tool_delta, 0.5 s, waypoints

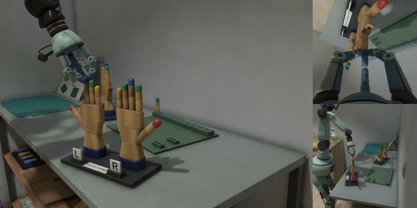R -221 107 861, 44 89 -5, 53 -21 82, 11, tips 0 -14 145, 11 8 145, -12 7 145. Base. Camera 372, -1 22 97, 100 3 0

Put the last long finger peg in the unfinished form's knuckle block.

R503498507500500500508t500524485i470481475m530482475 B500500500
